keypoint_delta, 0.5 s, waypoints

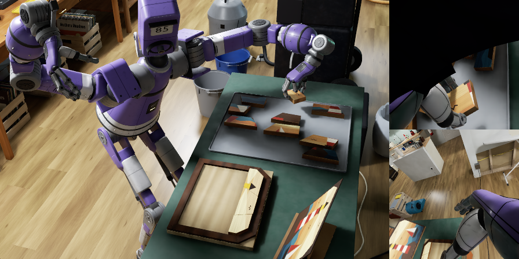R -323 648 1142, 82 57 -8, -33 35 -88, 96, tips 15 -12 123, 21 106 124, 4 106 125, -13 107 122. L 356 1059 1665, 2 100 -2, 93 -1 38, 49, tips 15 -14 124, 23 -78 125, 6 -78 125, -10 -41 57. Base. Camera 1151, -3 59 81, 100 4 0

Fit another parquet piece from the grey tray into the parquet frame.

R500500500 L486431430503496497551500476t501478496i499512499m500512498r500498498 B500500500
